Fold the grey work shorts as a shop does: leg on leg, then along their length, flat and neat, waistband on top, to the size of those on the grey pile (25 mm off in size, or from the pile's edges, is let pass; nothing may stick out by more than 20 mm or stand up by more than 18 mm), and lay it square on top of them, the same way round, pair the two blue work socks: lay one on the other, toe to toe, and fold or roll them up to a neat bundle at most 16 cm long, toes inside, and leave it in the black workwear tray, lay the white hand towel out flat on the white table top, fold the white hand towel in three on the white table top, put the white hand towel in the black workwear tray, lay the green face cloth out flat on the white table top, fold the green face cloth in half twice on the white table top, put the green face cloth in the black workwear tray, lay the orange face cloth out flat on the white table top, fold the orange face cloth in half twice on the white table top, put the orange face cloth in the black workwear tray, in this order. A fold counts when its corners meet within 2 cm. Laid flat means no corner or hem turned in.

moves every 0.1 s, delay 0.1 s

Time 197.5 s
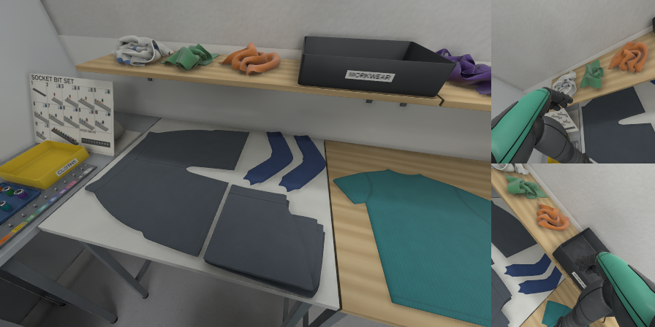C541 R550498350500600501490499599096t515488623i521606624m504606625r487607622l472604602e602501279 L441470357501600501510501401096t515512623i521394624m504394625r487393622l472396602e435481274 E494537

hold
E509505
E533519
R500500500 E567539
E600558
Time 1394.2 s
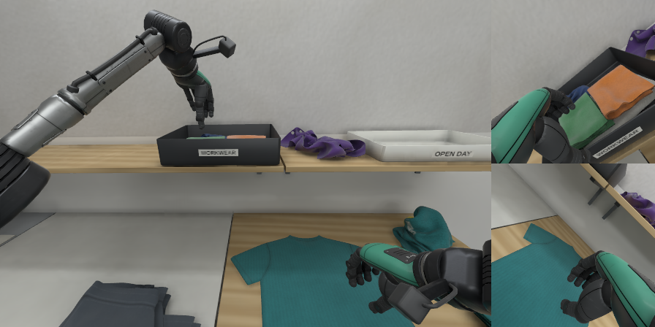C519 R551585321496599517477483596030t515524625i521569625m504569626r487570621l472572609e624547234 L468512392501597524493524403071t515496624i521410625m504410626r487410622l472408608e424519301 E508512

L479495499503501500500
L487496499502500500500
L495498500
hold
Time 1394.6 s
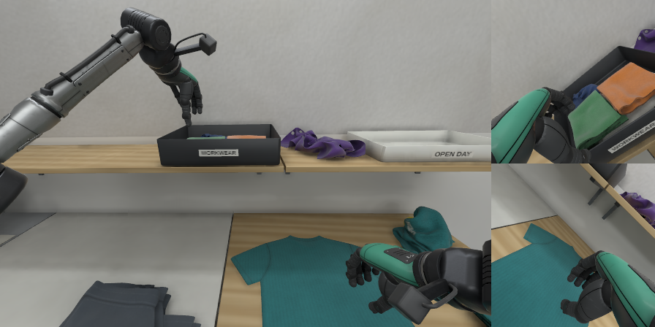C519 R551585321496599517477483596030t515524625i521569625m504569626r487570621l472572609e624547234 L461510392502596527493527404071t515496624i521410625m504410626r487410622l472408608e417521300 E508512

hold
hold
hold
L506506496498498500500
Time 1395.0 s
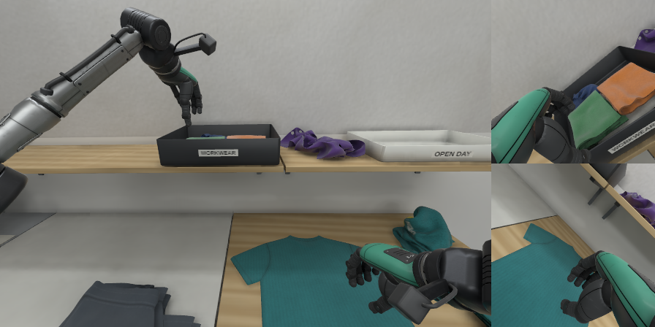C519 R551585321496599517477483596030t515524625i521569625m504569626r487570621l472572609e624548234 L461510392502596527493527404071t515496624i521410625m504410626r487410622l472408608e417521300 E508512

L512512493495496501500
L515514493494495501500
L514513493494494501500
L514513492494494501500
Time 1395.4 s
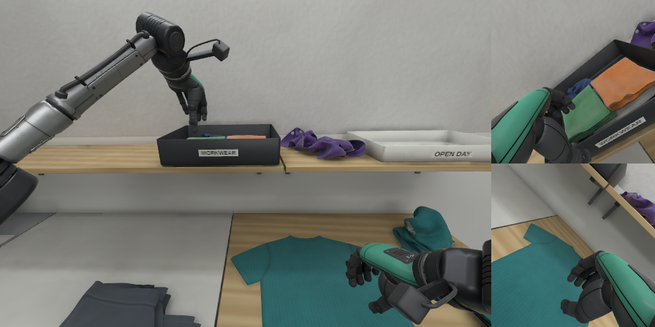C519 R551585321496599517477483596030t515524625i521569625m504569626r487570621l472572609e624548234 L466515389500598521498521402071t515496624i521410625m504410626r487410622l472408608e419521301 E508512

L512513493494495501500
L509514495495496501500
L506515498496496501500
L505515499496497501500
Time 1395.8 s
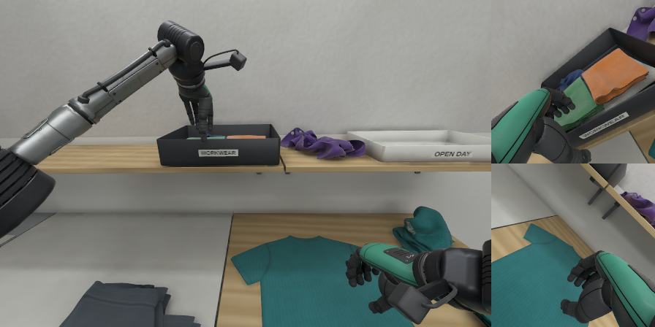C519 R551585321496599517477483596030t515524625i521569625m504569626r487570621l472572609e624548234 L470522386497599513506513401071t515496624i521410625m504410626r487410622l472408608e424522302 E508512

L505516499495497502500
L505516499496497502500
L505514499497497501500e503500501
L503508499e501498500
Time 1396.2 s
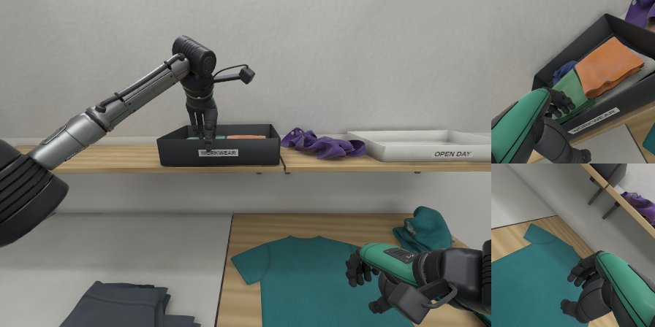C519 R551585321496599517477483596030t515524625i521569625m504569626r487570621l472572609e624548234 L472529386495600506510507401071t515496624i521410625m504410626r487410622l472408608e426523303 E508512

L500501499499499500500e503499501
Le502501501
L500500500
hold
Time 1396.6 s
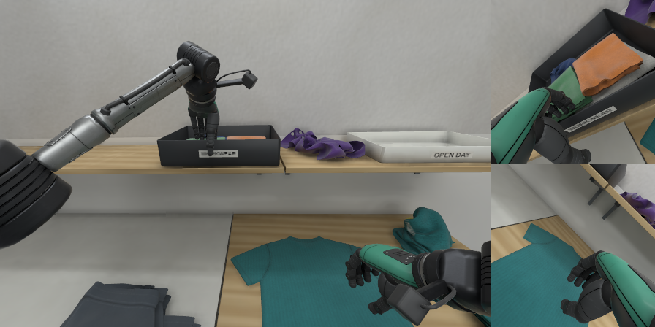C519 R551586322496599517477483596030t515524625i521569625m504569626r487570621l472572609e624548234 L473530386494600505511505401071t515496624i521410625m504410626r487410622l472408608e427524304 E508512

hold
L500502500
L500505500
L500506500
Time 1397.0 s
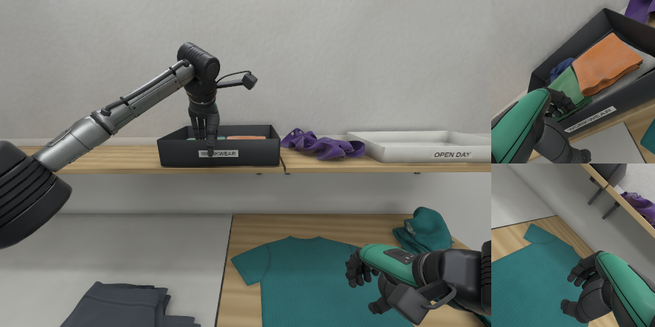C519 R551585322496599517477483596030t515524625i521569625m504569626r487570621l472572609e624548234 L473531386494600505511505401071t515496624i521410625m504410626r487410622l472408608e427524304 E508512

L500507500
L500507500
L500506500
L500505499
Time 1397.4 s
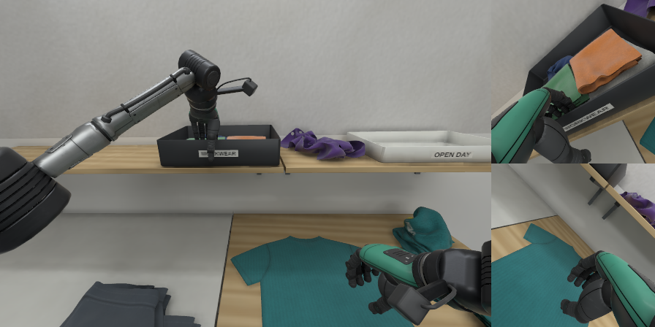C519 R551585322496599517477483596030t515524625i521569625m504569626r487570621l472572609e624548234 L473534386494600505511505401071t515496624i521410625m504410626r487410622l472408608e426526304 E508512

L500506500
L500504501
L501501502
L501499503
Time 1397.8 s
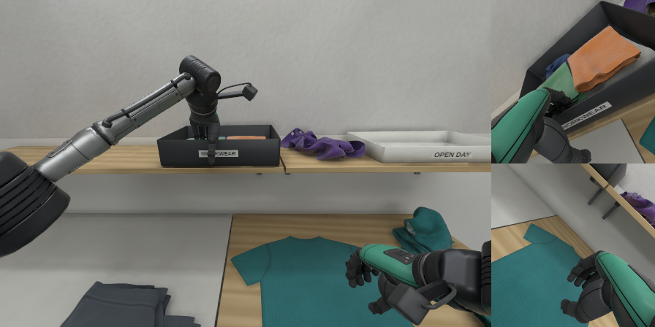C519 R551585322496599517477483596030t515524625i521569625m504569626r487570621l472572609e624548234 L473536386494600505512505401071t515496624i521410625m504410626r487410622l472408608e425527304 E508512

L501499503
L501500503
L501500503
L501500502
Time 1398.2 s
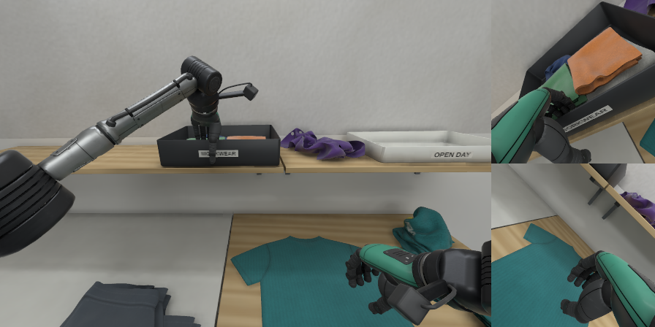C519 R551585322496599517477483596030t515524625i521569625m504569626r487570621l472572609e624548234 L473536388494600505512505401071t515496624i521410625m504410626r487410622l472408608e427527304 E508512

L501499502
L501499502
L502499501
L502500500
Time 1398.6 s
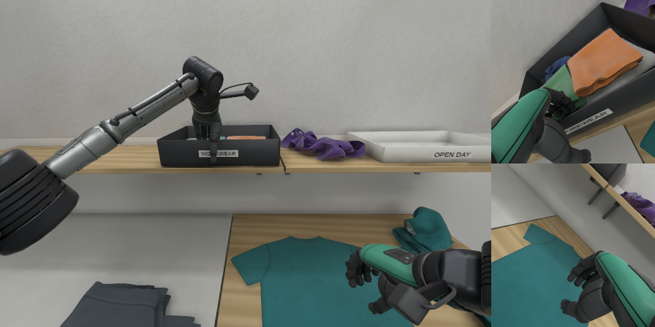C519 R551585322496599517477483596030t515524625i521569625m504569626r487570621l472572609e624548234 L474536389494600505512505401071t515496624i521410625m504410626r487410622l472408608e428526305 E508512

L502500500
L502500500
L502500499
hold
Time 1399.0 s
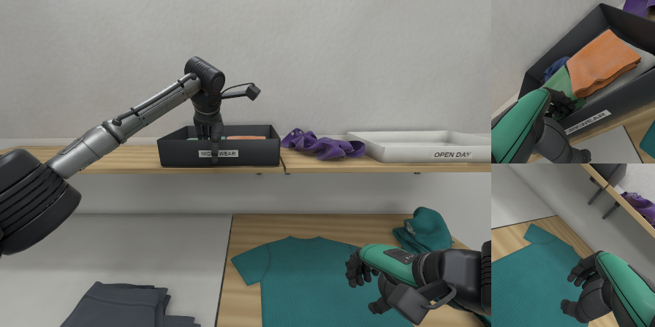C519 R551585322496599517477483596030t515524625i521569625m504569626r487570621l472572609e624548234 L475536389494600505512505401071t515496624i521410625m504410626r487410622l472408608e429526305 E508512

hold
L500499500
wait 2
L501500500
L502500499
L502499499
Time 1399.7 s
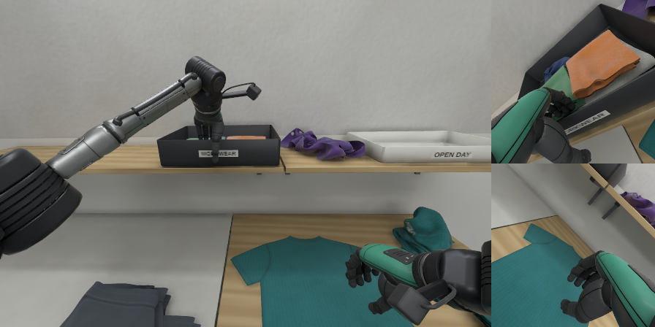C519 R551585322496599517477483596030t515524625i521569625m504569626r487570621l472572609e624548234 L475536389494600505511505401071t515496624i521410625m504410626r487410622l472408608e429526305 E508512

L502499499
L501499498
L500499497
L499499497
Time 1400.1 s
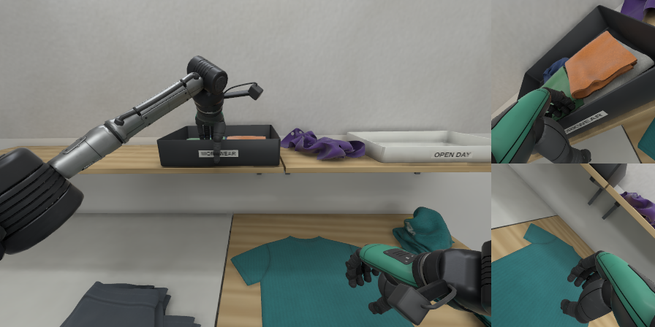C519 R551586322496599517477483596030t515524625i521569625m504569626r487570621l472572609e624548234 L476536388494600505511505401071t515496624i521410625m504410626r487410622l472408608e429526305 E508512

L499499497
L499499497
L499500497
L500500498
